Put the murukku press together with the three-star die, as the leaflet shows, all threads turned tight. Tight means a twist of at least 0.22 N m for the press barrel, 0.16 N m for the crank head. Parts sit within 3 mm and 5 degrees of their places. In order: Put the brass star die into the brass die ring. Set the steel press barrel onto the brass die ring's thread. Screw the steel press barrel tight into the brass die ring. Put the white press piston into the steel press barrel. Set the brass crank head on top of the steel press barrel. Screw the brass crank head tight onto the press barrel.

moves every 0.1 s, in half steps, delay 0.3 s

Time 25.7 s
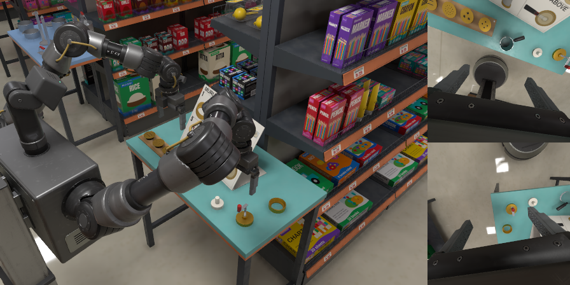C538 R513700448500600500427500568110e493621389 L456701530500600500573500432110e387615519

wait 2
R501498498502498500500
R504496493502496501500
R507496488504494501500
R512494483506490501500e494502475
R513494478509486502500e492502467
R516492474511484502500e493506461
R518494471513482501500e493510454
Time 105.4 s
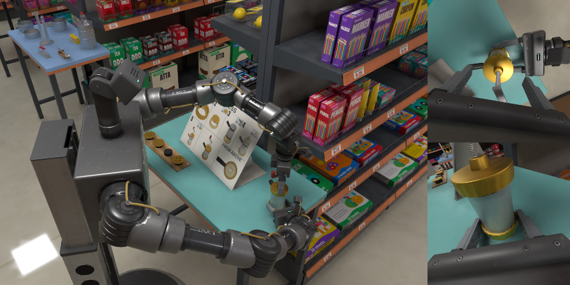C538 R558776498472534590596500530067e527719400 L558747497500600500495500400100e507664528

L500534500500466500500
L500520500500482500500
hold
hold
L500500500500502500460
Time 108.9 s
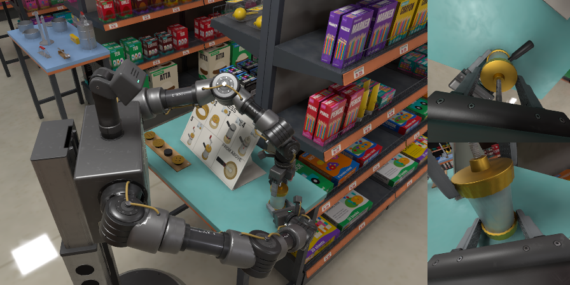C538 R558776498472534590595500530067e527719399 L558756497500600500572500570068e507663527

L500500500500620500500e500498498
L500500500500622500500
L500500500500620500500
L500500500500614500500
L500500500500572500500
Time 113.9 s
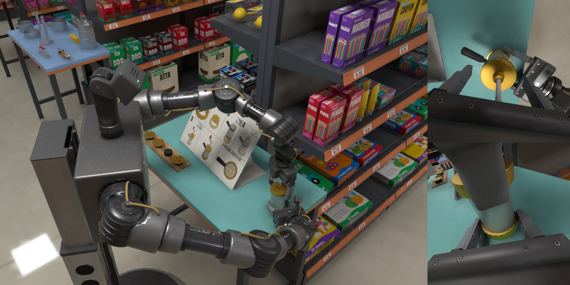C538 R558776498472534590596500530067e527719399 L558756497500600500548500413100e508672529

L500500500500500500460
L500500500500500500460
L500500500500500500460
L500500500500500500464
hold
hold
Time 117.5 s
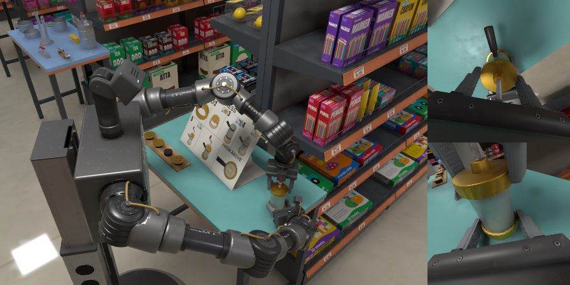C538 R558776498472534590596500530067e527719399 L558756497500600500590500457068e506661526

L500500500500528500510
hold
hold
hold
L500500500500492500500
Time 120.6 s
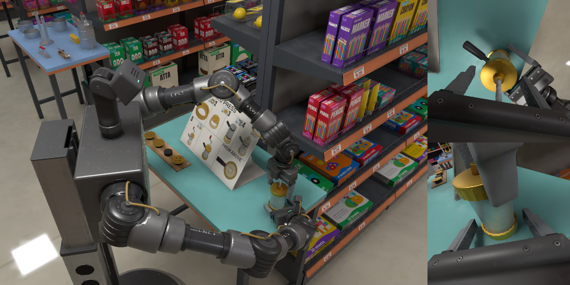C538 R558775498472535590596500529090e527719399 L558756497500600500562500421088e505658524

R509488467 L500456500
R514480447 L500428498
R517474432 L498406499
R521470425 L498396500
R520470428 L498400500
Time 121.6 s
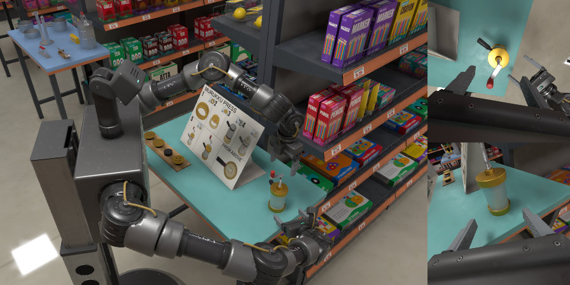C538 R565767475473535590596500529090e528711382 L558725497500600500562500421088e497639522

hold
hold
hold
hold
hold
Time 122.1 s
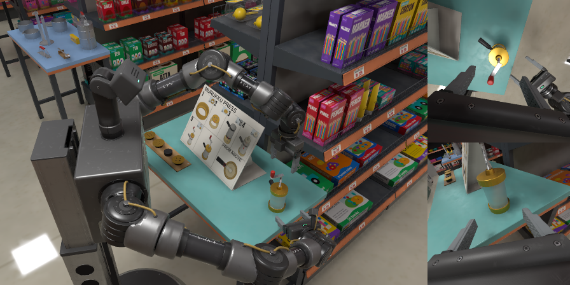C538 R565766474472535590596500529090e528710382 L558724497500600500562500421088e497639522

hold
hold
hold
hold
hold
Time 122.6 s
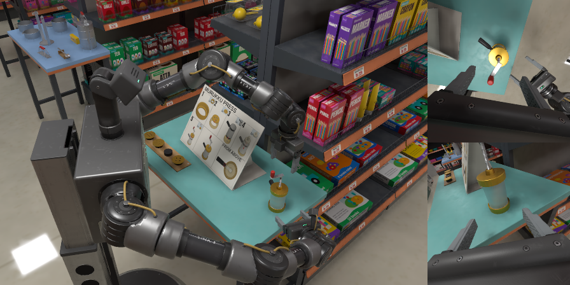C538 R565766474472535590596500529090e528710382 L558724497500600500562500421088e497639522

hold
hold
hold
hold
hold
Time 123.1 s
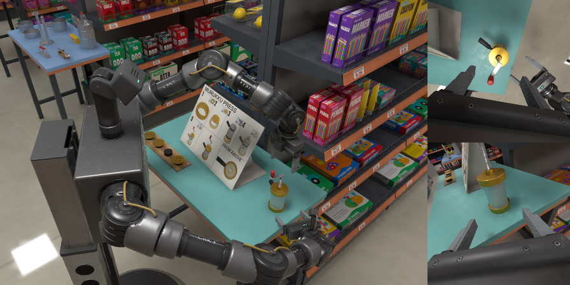C538 R565766474472535590596500529090e528710382 L558724497500600500562500421088e497639522

done
